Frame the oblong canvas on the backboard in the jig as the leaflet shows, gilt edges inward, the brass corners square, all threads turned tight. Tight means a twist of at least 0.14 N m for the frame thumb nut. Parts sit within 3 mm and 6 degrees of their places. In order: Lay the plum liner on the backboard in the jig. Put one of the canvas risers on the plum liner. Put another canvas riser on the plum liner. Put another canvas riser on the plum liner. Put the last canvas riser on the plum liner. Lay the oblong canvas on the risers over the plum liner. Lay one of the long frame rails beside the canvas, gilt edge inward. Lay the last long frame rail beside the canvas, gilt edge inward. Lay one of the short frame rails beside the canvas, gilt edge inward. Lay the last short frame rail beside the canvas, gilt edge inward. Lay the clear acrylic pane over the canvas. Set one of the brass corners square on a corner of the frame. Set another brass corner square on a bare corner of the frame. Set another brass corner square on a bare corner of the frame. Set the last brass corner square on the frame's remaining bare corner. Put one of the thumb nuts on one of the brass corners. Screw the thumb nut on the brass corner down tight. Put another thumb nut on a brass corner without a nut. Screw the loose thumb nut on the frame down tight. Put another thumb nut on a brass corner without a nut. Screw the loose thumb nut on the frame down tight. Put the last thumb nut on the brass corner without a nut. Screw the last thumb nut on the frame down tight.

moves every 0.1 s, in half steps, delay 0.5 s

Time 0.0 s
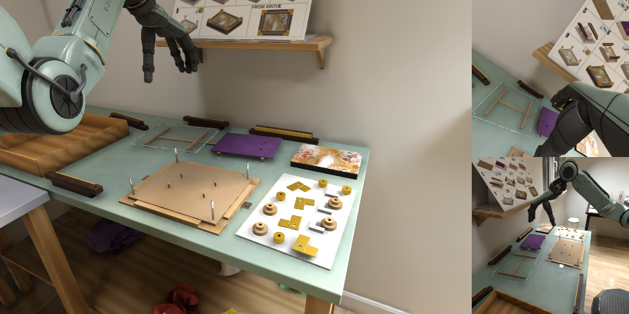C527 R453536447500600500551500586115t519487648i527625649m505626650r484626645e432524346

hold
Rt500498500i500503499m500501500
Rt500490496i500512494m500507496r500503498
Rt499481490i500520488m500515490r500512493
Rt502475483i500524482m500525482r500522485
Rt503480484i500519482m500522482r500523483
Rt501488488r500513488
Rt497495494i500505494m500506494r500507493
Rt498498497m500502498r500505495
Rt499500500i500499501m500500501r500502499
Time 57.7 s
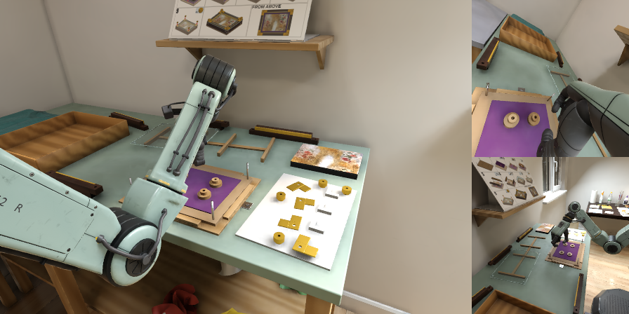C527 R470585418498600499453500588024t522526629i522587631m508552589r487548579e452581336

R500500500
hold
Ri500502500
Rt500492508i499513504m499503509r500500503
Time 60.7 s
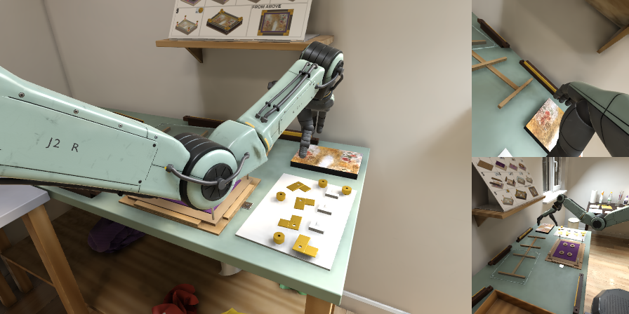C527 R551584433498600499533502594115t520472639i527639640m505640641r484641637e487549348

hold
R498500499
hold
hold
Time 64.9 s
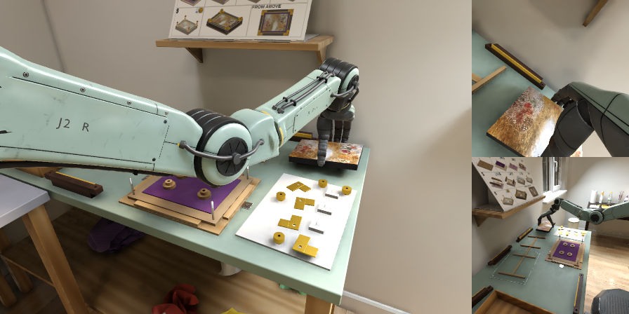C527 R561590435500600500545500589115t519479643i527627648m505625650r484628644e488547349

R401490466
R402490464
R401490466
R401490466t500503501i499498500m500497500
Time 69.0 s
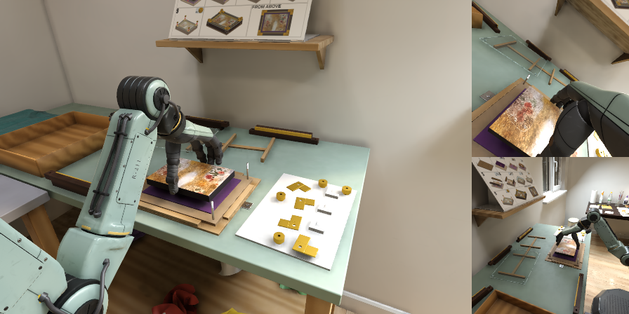C527 R470589405502600503544496590115t520483644i527623650m505621650r484628644e435592317

R500506500i500502499m500502500r500502499
R500506500t500499499i500502499m500502500r500502499
Rt499497498i500504498m500504500r500505497
Rt500492495i500511494m500510496r500508495
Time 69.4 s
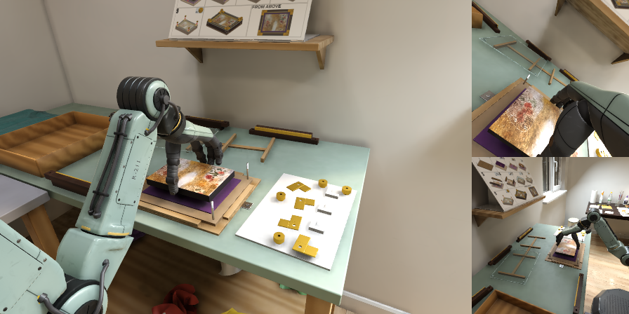C527 R470589405502600503544496590115t519482644i527623650m505622650r484628644e435592316

R503488504t501489494i500513493m500514493r500509494
R510460512t500493496m500511493r500505497
R524444528499500502500t500498499r500502499
R544454551496502503500t500502501i500501499
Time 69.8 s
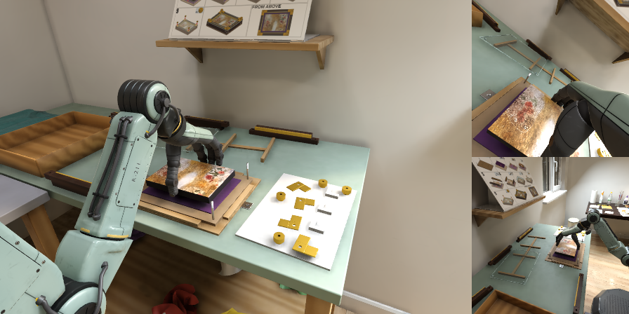C527 R470590405502600503544496590115t519480642i527625649m505624650r484630643e435592316

R555472564495502502500t500503502
R550484556496500503500t500503502
R532492539
R514496516t500501501
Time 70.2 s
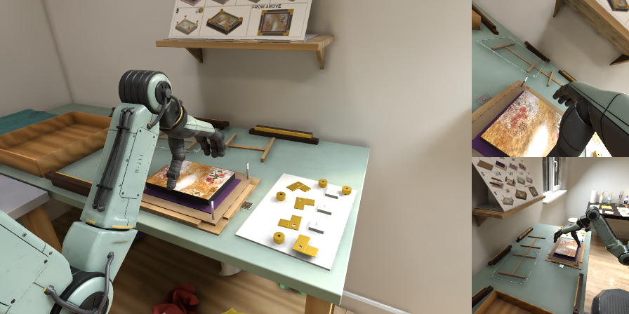C527 R471585406502600503544496590115t519469637i528638642m505638643r484639638e436591319

R503498504
Rt500501500
hold
Ri499499500
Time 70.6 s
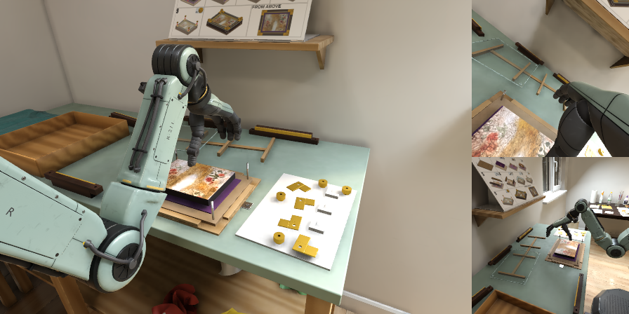C527 R483579419499600500544501590115t519473639i528639641m505639642r484639638e447582336

Rt500502502i498497502m500484502r500494502
Rt501506505i495493505m500446494r499467503
Rt501510507i494489507m501426470r501421479
Rt502512506i495489505m503438449r503422451
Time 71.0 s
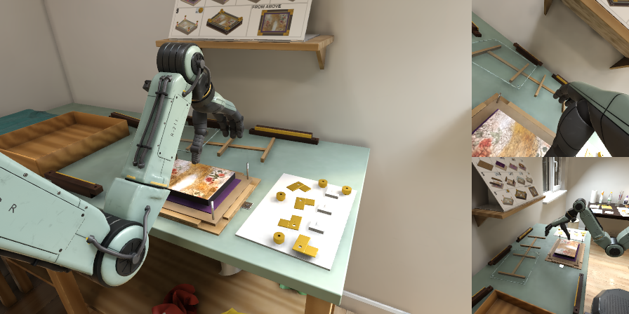C527 R483579420500600500544500590115t519474640i528639641m505639642r484639638e447582336

Rt500508503m500470459r504453443
Rm501491479r502488465
Rm501498493
Rr500500496
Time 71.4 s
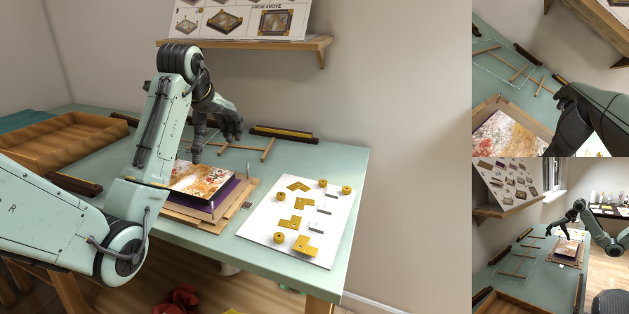C527 R483579420500600500544500590115t520478643i524634644m505598640r483614641e447582336

hold
hold
hold
hold
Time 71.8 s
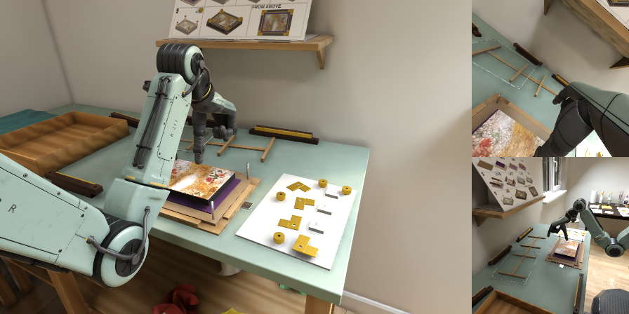C527 R483579420500600500544500590082t520487648i520625648m507553592r486548583e447582336

R529500483501504498500t499506501i499492502
R560500465503508499500t499510501i499488502
R580498453503510499500t500512501i500487501
R587498447504510497500t500511500i500489500
R588498446504510497500t500510500i500490500
R590498447504510497500t500510500i500490500
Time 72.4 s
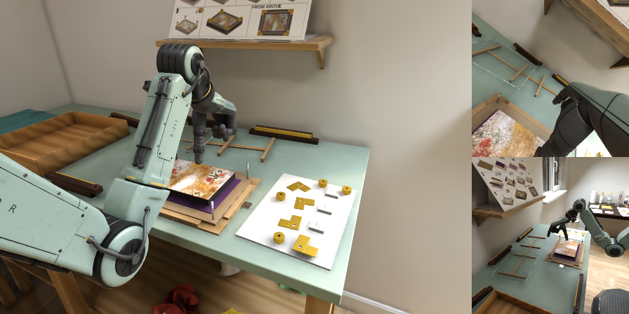C527 R484579419500600500545500590082t520488648i520625648m508552590r486548580e447582336

R592498446504512496500t500511500i500490500
R590500445504512496500t500511500i500490500
R588500446504512497500t500510500i500490500
R590498447504512497500t500510500i500489500
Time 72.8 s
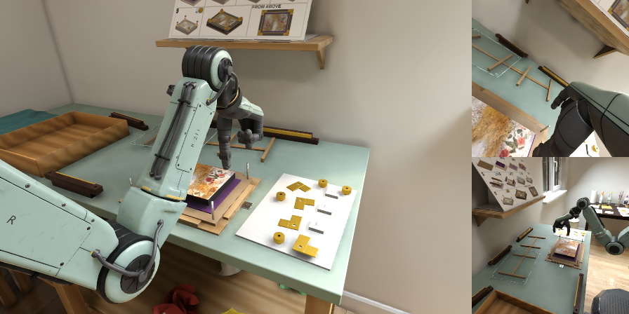C527 R501579409501600503551497586058t520502649i519608650m508552590r486548580e452583331

R590498447504512496500t500510500i501489500
R590498447503512495500t500510500i500495500
R590498447503512495500t500508500i500495500
R590498447504510496500t500500499i500496499m500500499r500500499
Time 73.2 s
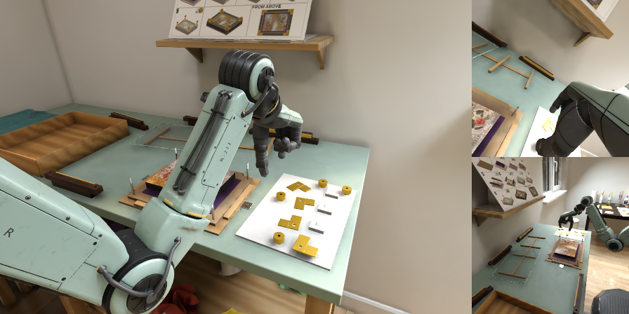C527 R522578396504600506558493581039t520516649i519595650m508552590r486548580e459583324

R590498447504510496500t500500499i500493499m500500497r500500497
R588498446503512495500t500501500i500499500m500501500r500500499
R588498446503512495500i500499500m500500501
R589498448503512495500t500503500i500499500m500500499r500500498
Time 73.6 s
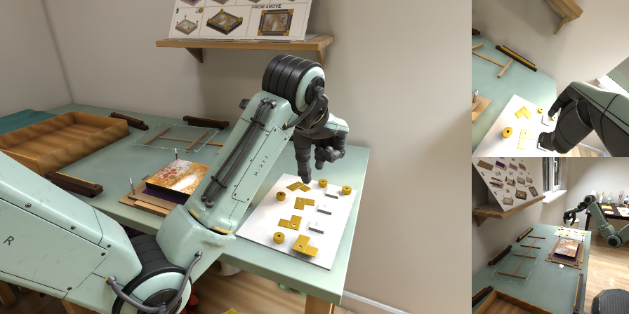C527 R544578383507599509566489575020t519529649i520584650m508552590r486548580e469581318

R589498448503512495500t500501500i500501500m500500501r500500501
R590498447503512495500t500501500i500499500
R590498447503512495500t500503500i500498500m500500499r500500499
R588498446503512495500t500500501i499500500m500500501r500500501
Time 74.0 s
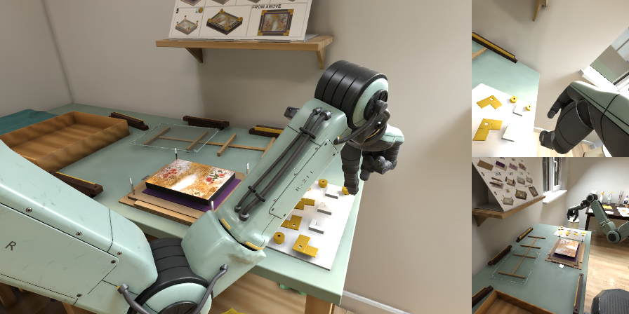C527 R562578372510599511571485569017t519529648i520580650m508552588r486548578e475579314

R587498447503512495500i500502500
R586498449503512495500t500499500
R573498458503510495500i500501500
R551498470503506495500
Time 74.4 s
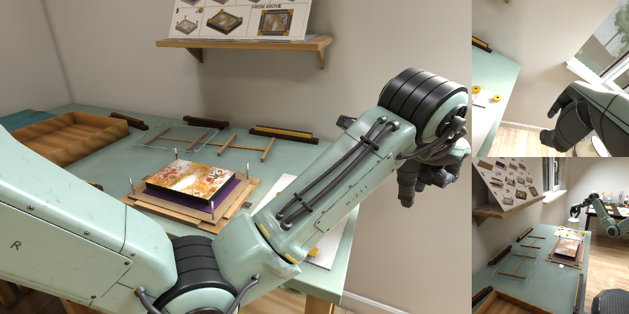C527 R585577358514598512576481562015t520532648i520579650m508552589r486548579e487572308

R525498486
hold
R499500502
hold
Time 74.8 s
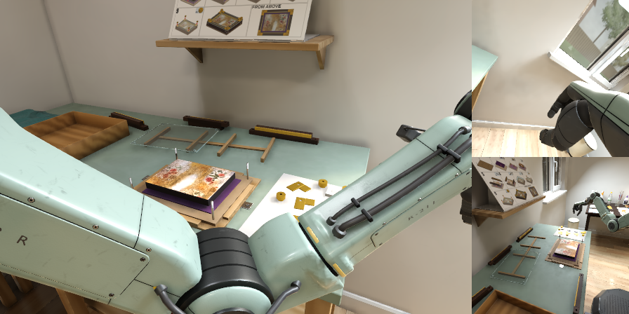C527 R603577347517598513581478555016t520532649i521581650m508552590r486548580e495565304

hold
B498500504
B495500511
B491500520
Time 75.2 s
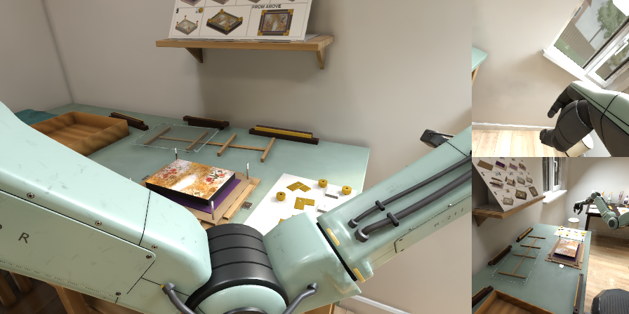C527 R606577345519597513581477554016t520532649i520581650m508552590r486548580e497564303

R497498501 B487500528
B484499536
R499500502 B481499542
B478499547
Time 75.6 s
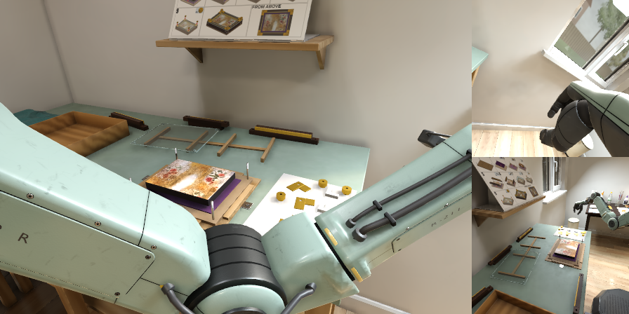C527 R606577346519597513580477555016t520532649i520581650m508552590r486548580e496564303

B476499552
R498498499 B474499557
R497498501 B472498561
B470498564
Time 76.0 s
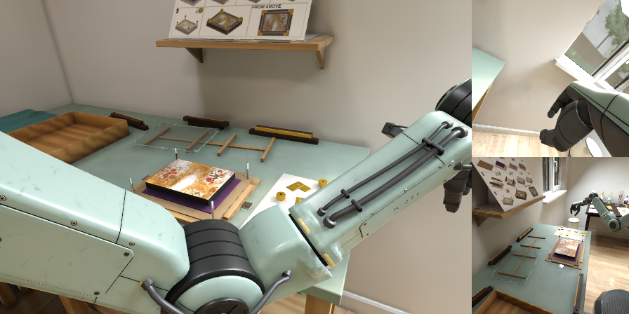C527 R595577359518597515575477562016t520532649i520581650m508552590r486548580e491564305

B470498564
B470498564
B470498564
B471498562
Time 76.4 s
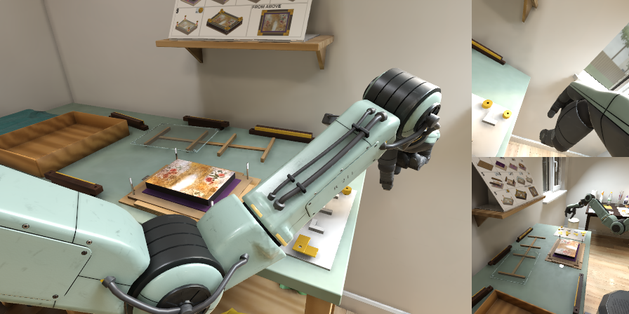C527 R569577381515597518562477575016t520532649i520581650m508552590r486548580e477564308

B472498560
B474498556
B476499552
B479499546
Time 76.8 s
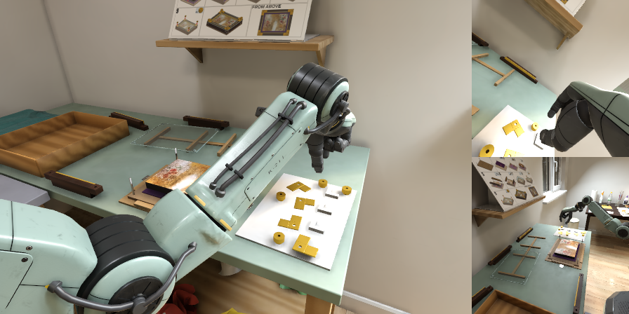C527 R538577398511597521545477586016t520532649i520581650m508552590r486548580e462564308

B481499541
B484499535
R503500499 B488499527
B491499519
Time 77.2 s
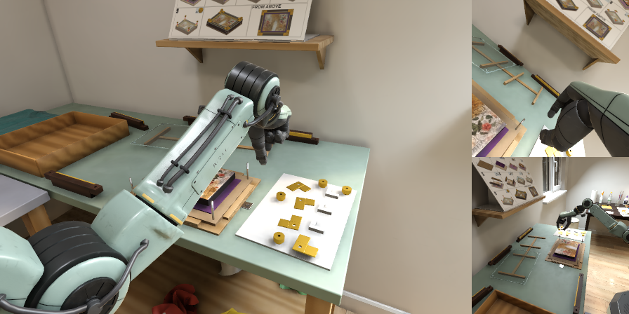C527 R512577407507597522531477592016t520532649i520581650m508552590r486548580e453564307

B495499512
R503502499
B506499498
B515499493
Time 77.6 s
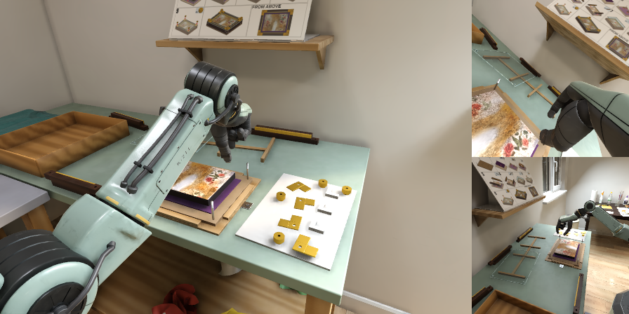C527 R492577410505597523520477595016t520532649i520581650m508552590r486548580e444564304

B524499491
B531499490
B538499487
B545499483
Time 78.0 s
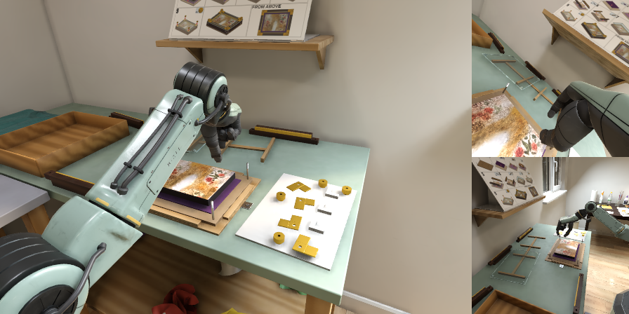C527 R488577411504597523517476596016t520532649i520581650m508552590r486548580e442564303

B551499480
B555499477
B558499475
R503500499500502500500 B560499474
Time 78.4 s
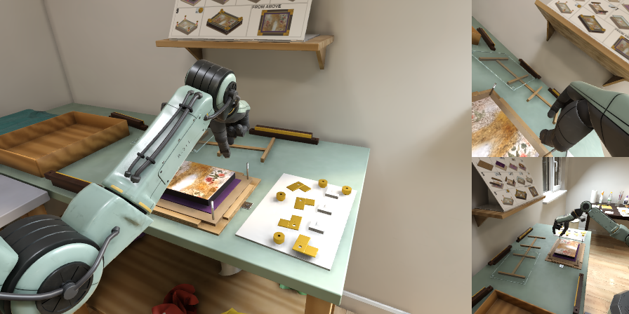C527 R494577420505597523522476595016t520532649i520581650m508552590r486548580e443564314

B560499473
R500500500 B559499472
B557499473
B553499475
